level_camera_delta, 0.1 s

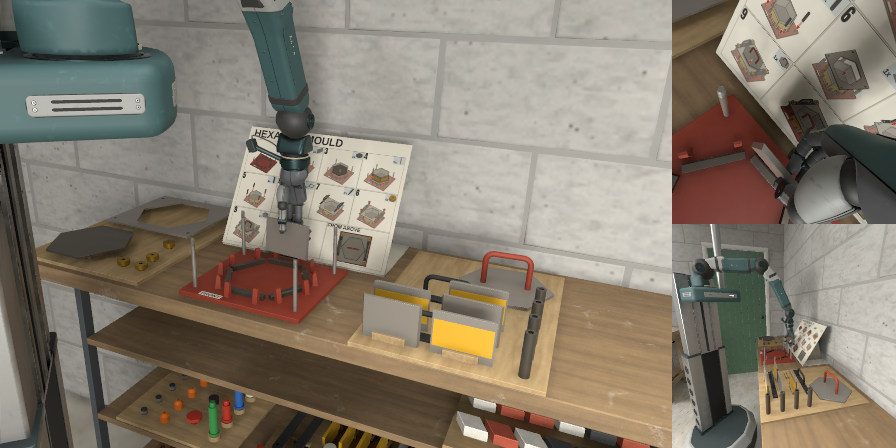R -103 453 1166, -18 80 -58, 24 60 76, 0, tips 20 59 115, 23 71 98, 5 74 105. Base. Camera 553, 1 35 94, 100 -3 0

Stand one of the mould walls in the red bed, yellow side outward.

R500514500500500499501t503513490i500498500m500498500 B500500500
